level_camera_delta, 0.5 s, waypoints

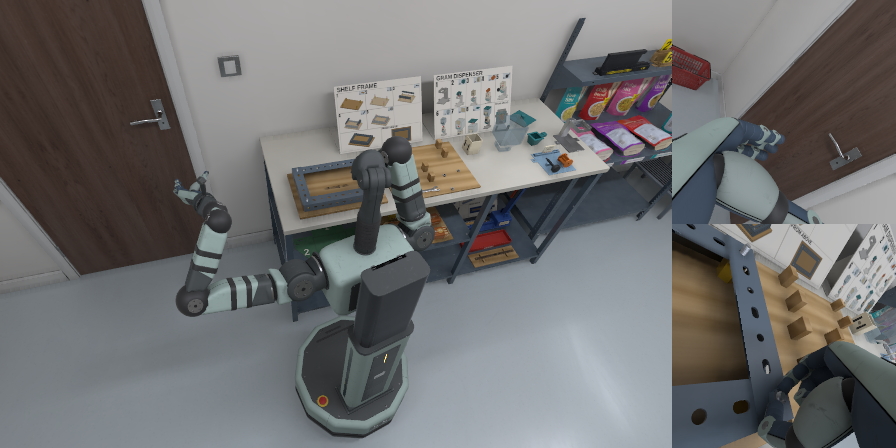R 226 1197 1186, 0 100 -1, 57 1 82, 3, tips 15 27 90, 15 48 92, 6 37 60, -8 34 53. L -412 899 912, -8 5 100, 94 -34 9, 81, tips 13 10 103, 18 -89 104, 3 -89 105, -11 -90 102. Base. Camera 2081, 3 77 64, 100 -4 0

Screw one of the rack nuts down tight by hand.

R499500500500500500502t490499500i509501500m500500500r500500499 L500500500500500500500 B500500500
